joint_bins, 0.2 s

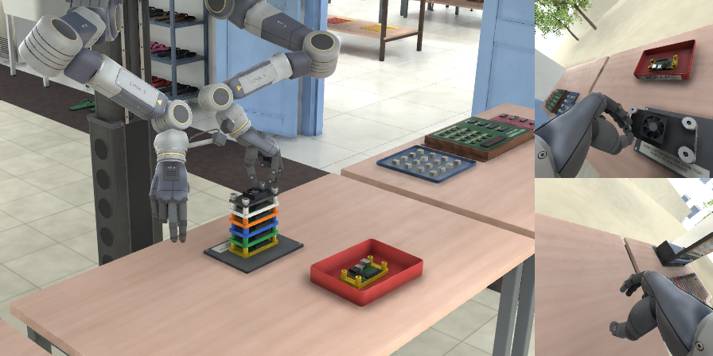R joints 48 87 -131 109 35 -72 129, 437 -279 968, 0 0 -100, 73 -68 0, 57, tips 15 11 124, 24 83 125, 7 83 125, -10 40 66, -22 39 59. L joints 6 67 -112 100 43 -106 149, 367 48 962, 0 0 -100, -69 -72 0, 13, tips 15 -30 124, 24 -57 126, 6 -59 125, -10 -41 66, -22 -39 59. Torso joints 734. Base. Camera 1613 -1261 1686, -64 68 -37, 72 69 1

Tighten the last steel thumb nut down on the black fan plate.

128 129 128 129 129 128 128 153 128 128 128 128 128 128 128 128 128 128 128 128 128 128 128 134 139 111 143 117 147 110 0 128 123 127 128 126 128 128 130 128 128 128 128 129 128 127 127 128 128 128
